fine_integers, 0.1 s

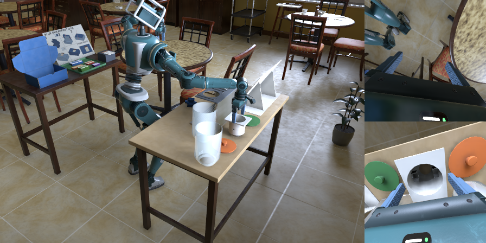R 241 -749 123, 0 0 -100, -93 -37 0, 110. L 330 278 305, 0 0 -100, 78 62 0, 110. Base. Camera -909 -1835 1009, 49 71 -51, 83 -56 1
24084,-74936,12261,25992,-17631,75,10988,33045,27772,30511,13687,28252,5,11000,0,0,0

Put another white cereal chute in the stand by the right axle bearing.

24087,-74912,11509,25987,-17623,87,10988,33073,27783,30474,13685,28257,-5,11000,2,5,-1
